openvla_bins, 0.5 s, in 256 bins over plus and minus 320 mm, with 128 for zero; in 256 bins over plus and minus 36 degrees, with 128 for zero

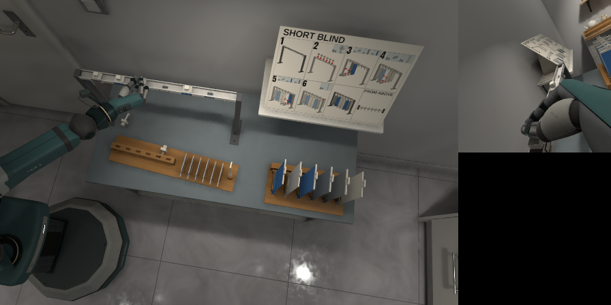R -296 -241 1028, 13 -85 51, 99 15 0, 0, tips 17 41 125, 17 51 126, 6 44 71. Base. Camera 1316, 1 -27 -96

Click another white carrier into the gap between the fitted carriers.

128 130 136 128 128 128 1 128 132 126 129 124 126 128 128 126 128 128 128
